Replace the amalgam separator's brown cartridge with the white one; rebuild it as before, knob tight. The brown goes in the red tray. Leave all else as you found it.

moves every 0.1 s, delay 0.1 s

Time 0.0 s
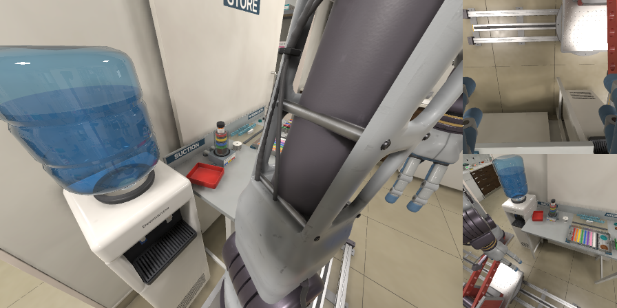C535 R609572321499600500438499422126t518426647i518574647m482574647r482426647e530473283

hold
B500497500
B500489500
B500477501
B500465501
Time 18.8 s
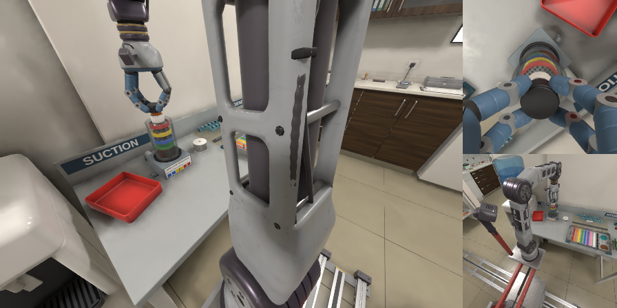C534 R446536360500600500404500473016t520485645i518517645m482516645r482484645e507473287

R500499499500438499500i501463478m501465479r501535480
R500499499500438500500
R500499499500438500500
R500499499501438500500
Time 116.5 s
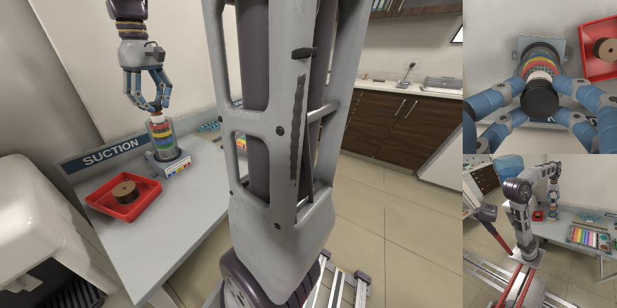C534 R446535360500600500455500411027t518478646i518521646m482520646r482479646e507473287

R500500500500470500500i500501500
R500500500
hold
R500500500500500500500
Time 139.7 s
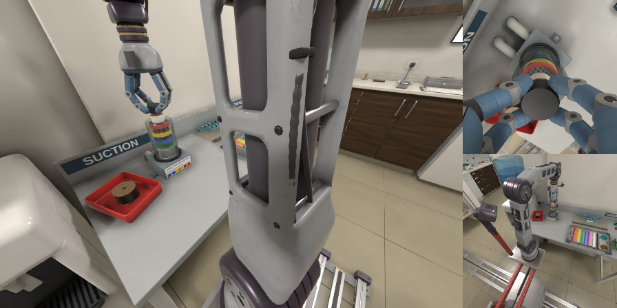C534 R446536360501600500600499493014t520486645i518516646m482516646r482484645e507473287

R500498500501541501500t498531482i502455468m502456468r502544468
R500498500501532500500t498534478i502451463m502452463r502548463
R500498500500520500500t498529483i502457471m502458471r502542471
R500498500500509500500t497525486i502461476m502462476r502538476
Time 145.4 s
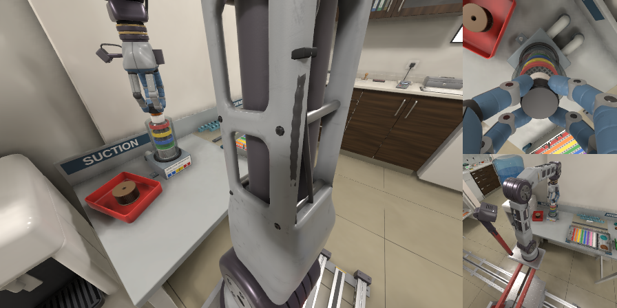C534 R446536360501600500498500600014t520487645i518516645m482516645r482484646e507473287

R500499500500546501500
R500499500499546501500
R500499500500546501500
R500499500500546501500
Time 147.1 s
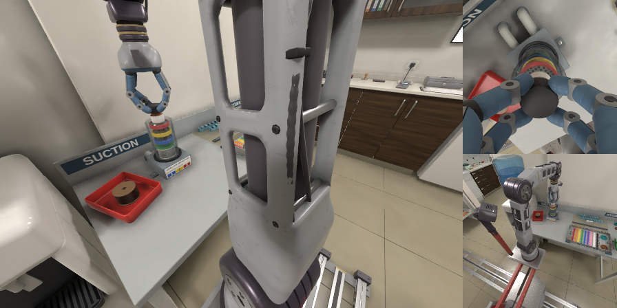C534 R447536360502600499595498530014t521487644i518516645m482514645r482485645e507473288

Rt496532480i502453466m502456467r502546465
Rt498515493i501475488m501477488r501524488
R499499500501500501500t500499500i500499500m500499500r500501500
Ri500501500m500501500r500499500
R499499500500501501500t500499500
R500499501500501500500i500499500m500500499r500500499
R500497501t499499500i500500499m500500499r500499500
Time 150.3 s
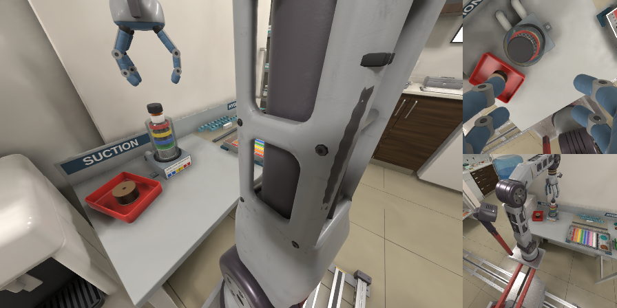C534 R456516352501600500596499529069t518457646i518543647m482543646r482458646e514472280

done
